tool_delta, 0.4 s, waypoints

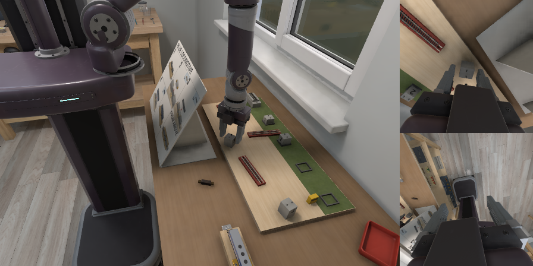R -401 191 262, 0 100 0, -98 0 -22, 94. L 110 522 619, -1 100 -1, -82 0 57, 52. Base. Camera 576, 0 64 77, 100 -1 0

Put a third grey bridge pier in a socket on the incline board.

R500500500 L500500507500500500500
